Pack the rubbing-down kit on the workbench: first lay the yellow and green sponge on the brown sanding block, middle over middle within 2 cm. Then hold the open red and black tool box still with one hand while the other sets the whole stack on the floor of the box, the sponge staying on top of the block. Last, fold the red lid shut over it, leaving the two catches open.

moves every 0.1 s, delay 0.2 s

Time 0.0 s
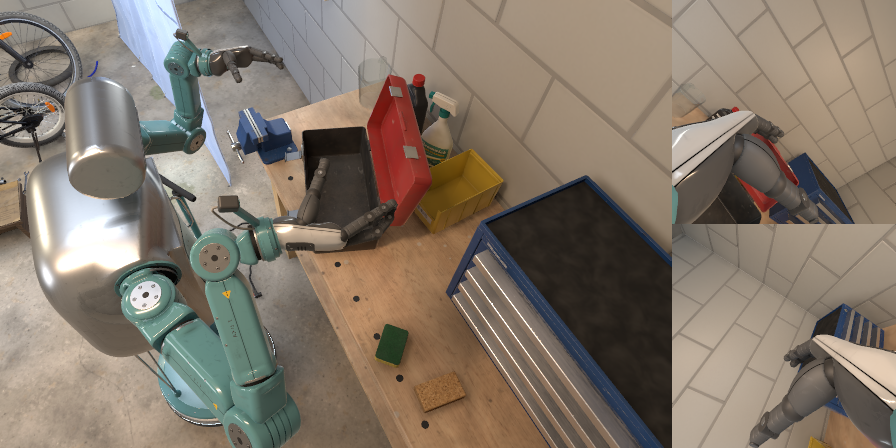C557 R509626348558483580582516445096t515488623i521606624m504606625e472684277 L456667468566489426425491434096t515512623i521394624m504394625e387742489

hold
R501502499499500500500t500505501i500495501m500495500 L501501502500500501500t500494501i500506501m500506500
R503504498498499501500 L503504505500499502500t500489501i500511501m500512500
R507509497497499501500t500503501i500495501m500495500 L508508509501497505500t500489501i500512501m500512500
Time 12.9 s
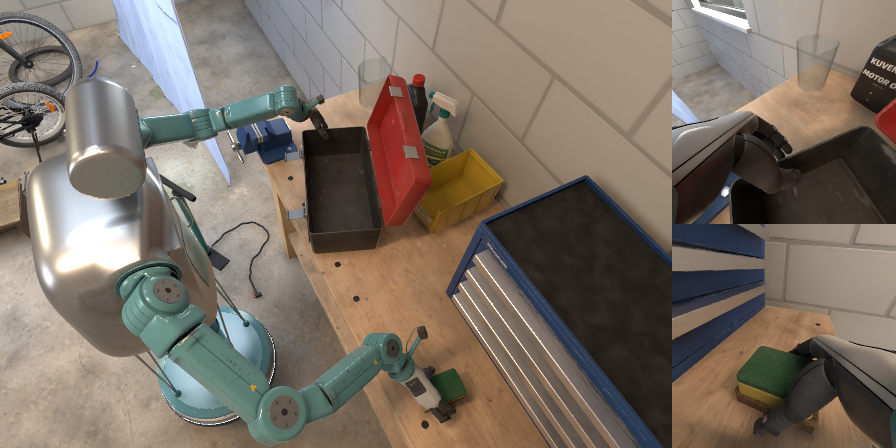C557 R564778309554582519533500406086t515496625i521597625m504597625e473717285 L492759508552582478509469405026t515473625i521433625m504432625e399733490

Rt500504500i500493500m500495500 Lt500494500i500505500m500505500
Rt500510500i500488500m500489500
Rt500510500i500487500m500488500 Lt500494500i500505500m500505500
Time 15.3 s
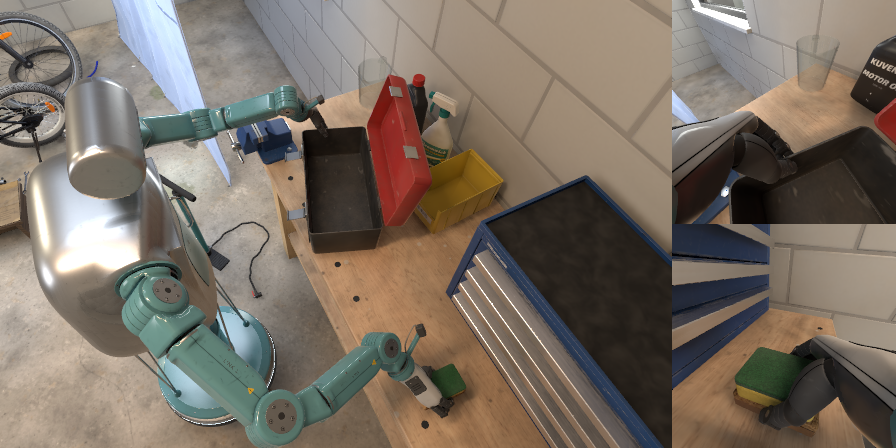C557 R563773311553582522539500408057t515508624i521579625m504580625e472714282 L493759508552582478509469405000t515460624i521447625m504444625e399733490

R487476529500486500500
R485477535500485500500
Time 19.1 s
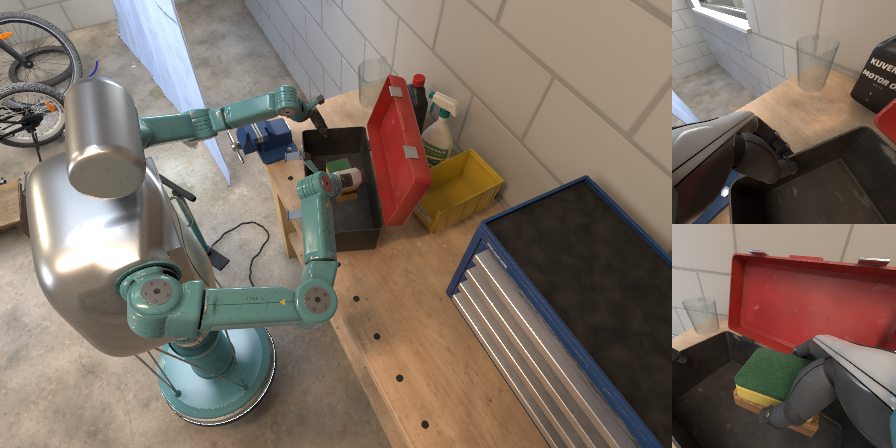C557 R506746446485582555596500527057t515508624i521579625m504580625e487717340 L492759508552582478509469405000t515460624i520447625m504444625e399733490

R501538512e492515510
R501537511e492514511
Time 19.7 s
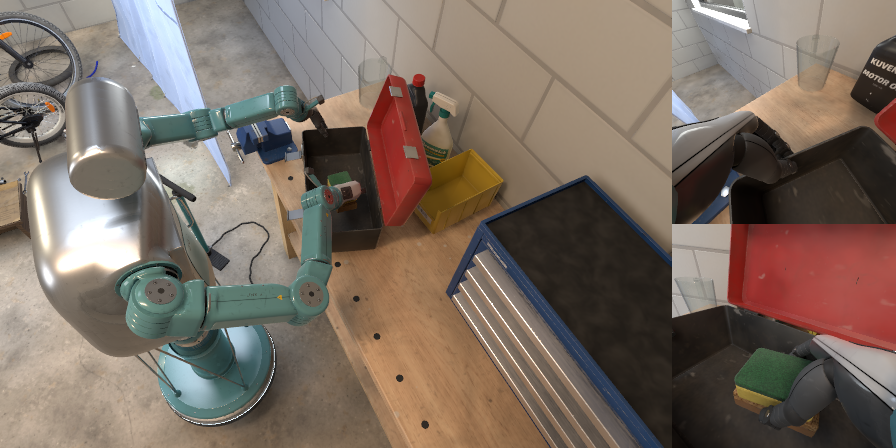C557 R507768452484582555596500527057t515508624i521579625m504580625e482726347 L492759508552582478509469405000t515460624i520447625m504444625e399733490

R501515501
R500513500
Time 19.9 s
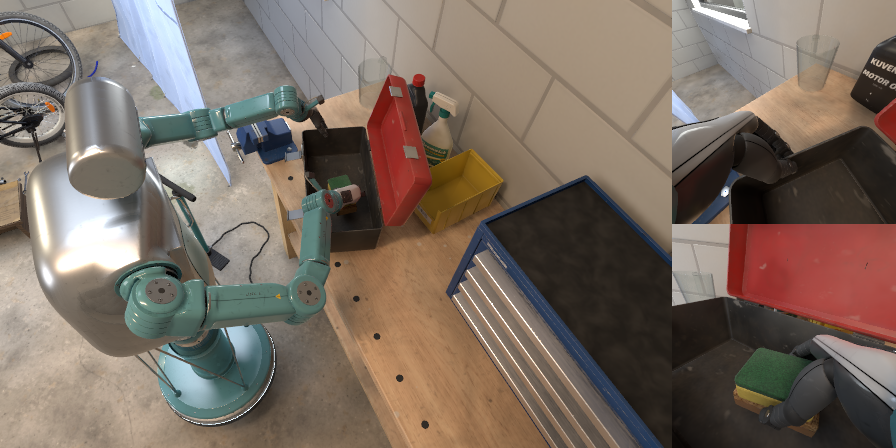C557 R507772453485582555596500527057t515508624i521579625m504580625e480728348 L492759508552582478509469405000t515460624i520447625m504444625e399733490

R500509500
R500505500
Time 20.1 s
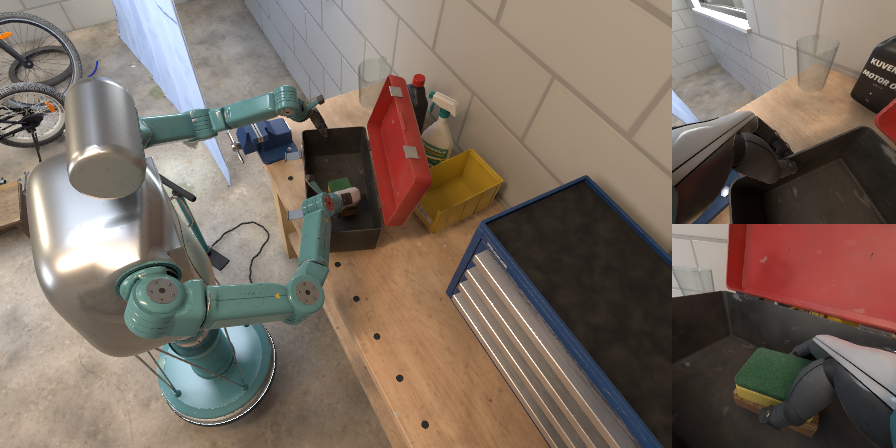C557 R507776453485582555596500527057t515508624i521579625m504580625e479729348 L492759508552582478509469405000t515460624i520447625m504444625e399733490

R500502500
hold
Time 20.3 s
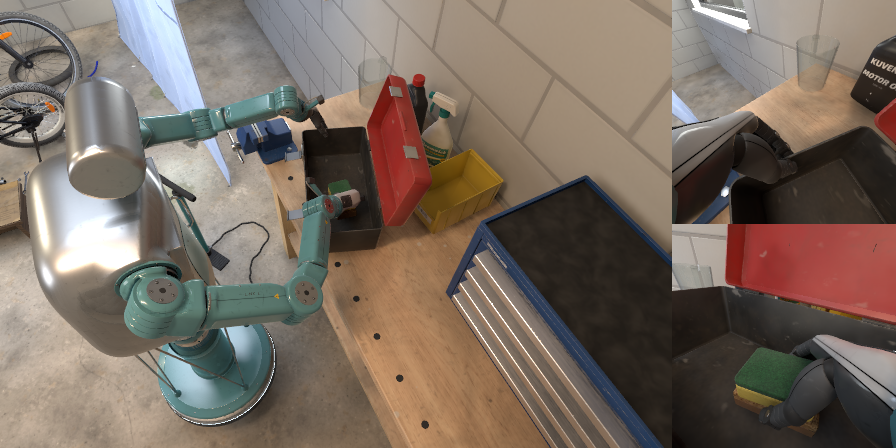C557 R507778453485582555596500527057t515508624i521579625m504580625e479730348 L492759508552582478509469405000t515460624i520447625m504444625e399733490

hold
Rt501517499i499489499m500495499
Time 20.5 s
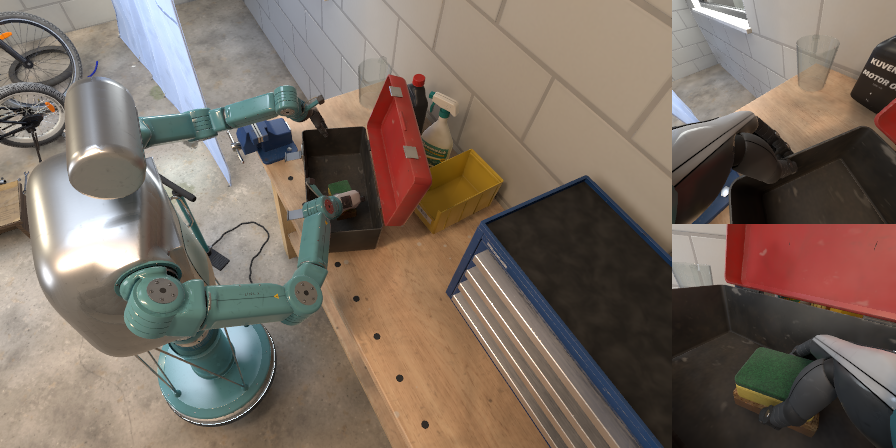C557 R507778453485582555596500526057t515508624i521579625m504580625e479730348 L492759508552582478509469405000t515460624i520447625m504444625e399733490

Rt500506500i500500501m500503500
Rt500494500i500513500m500513500
Rt500489500i500516500m500516500
Rt500488500i500516499m500514500
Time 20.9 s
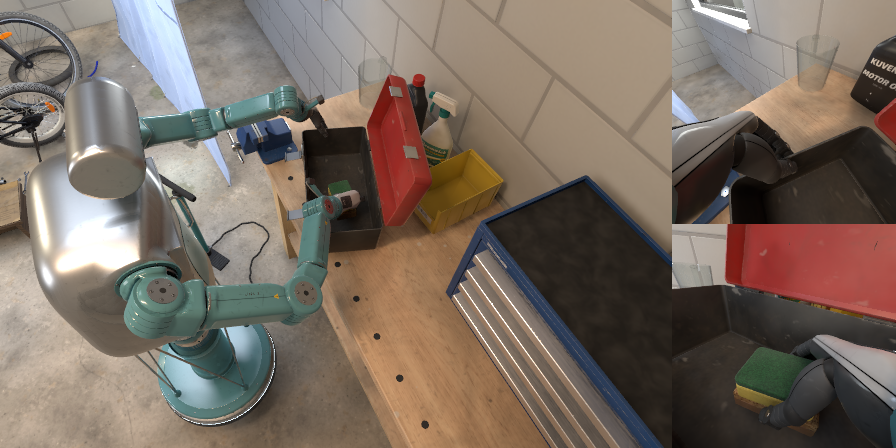C557 R507778453485582555596500526065t515506625i521586626m504587626e479730348 L492759508552582478509469405000t515460624i520447625m504444625e399733490

Rt500493500i500508500m500506500
R500500500i500502500
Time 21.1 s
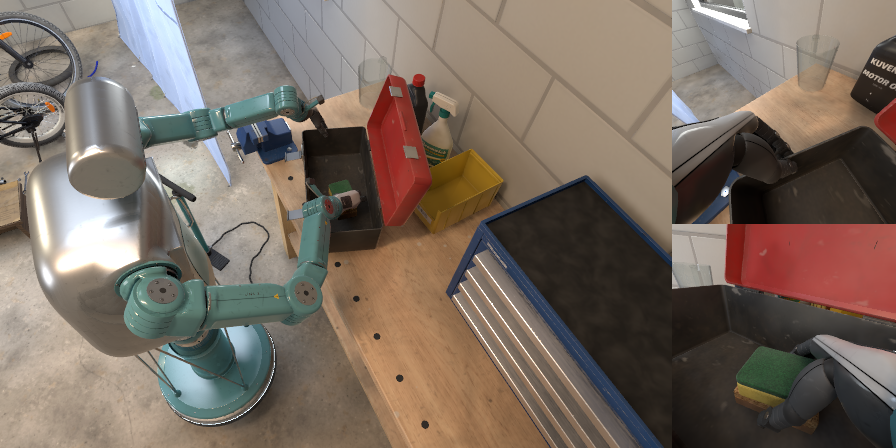C557 R507778453485582555596500526081t515499625i521595626m504595625e479730348 L492759508552582478509469405000t515460624i520447625m504444625e399733490

hold
hold
hold
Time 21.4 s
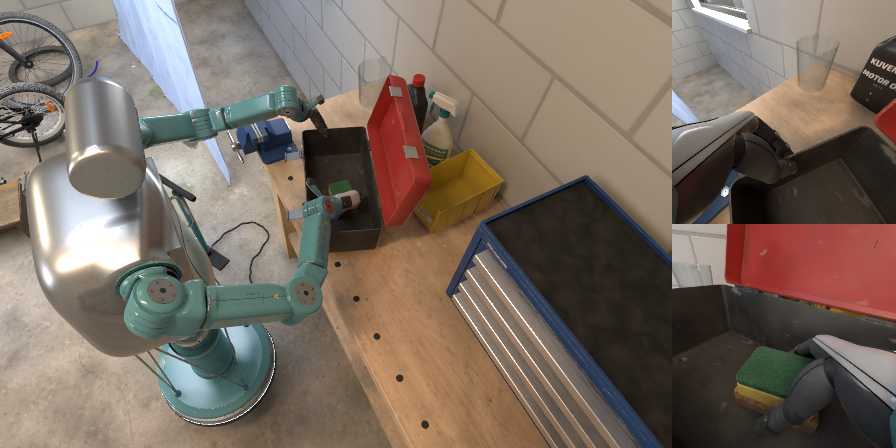C557 R507778453485582555596500526085t515497625i521597626m504597626e479730348 L492759508552582478509469405000t515460624i521447625m504444625e399733490

hold
hold
Lt504482493i500509496
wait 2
R500499500
R500495500
R500490500
R500483499
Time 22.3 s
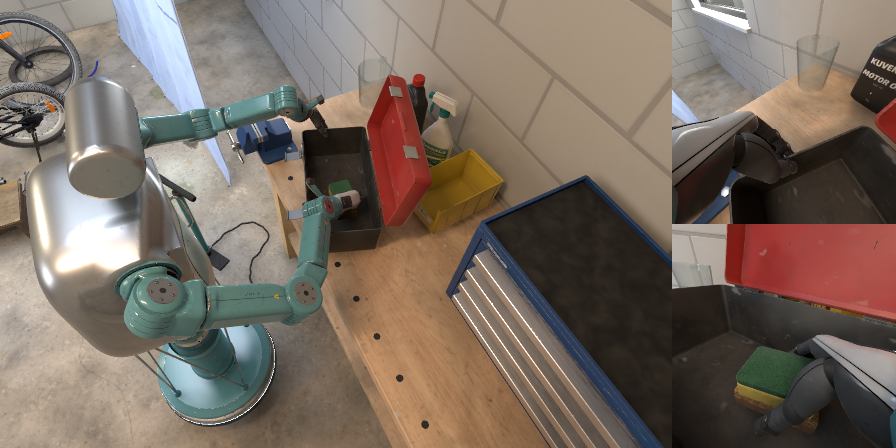C557 R507777453485582555596500526085t515497625i521597626m504597626e479730348 L492759508552582478509469405000t515460624i521447625m504444625e399733490

R500476498
R500469496e510486493
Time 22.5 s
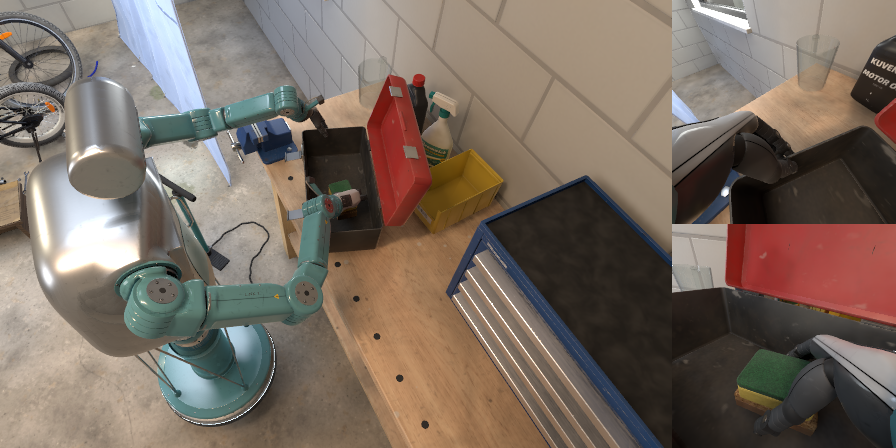C557 R507775453485582555596500526085t515497625i521597626m504597626e480728347 L492759508552582478509469405000t515461624i521447625m504444625e399733490

R499464492e512483490
R500461487501501500500e511484485
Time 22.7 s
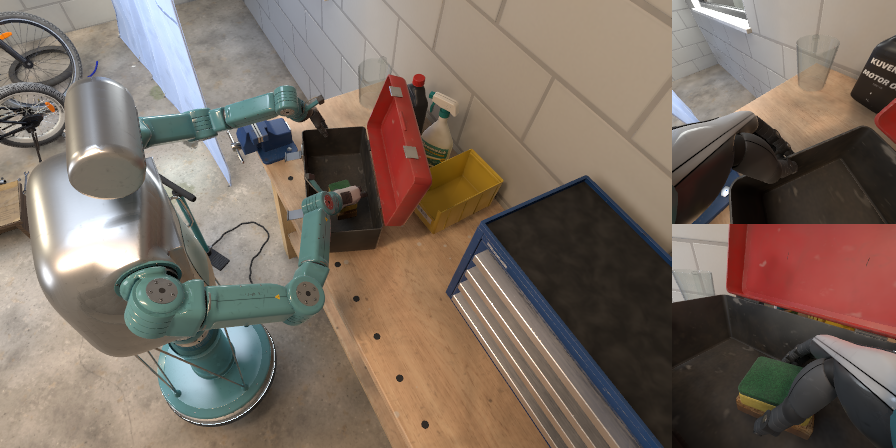C557 R507769452485582555596500526085t515497625i521597626m504597626e482726346 L492759508552582478509469405000t515461624i521447625m504444625e399733490

R503461481502503500500e510486480
R507462474504506500500e509489475
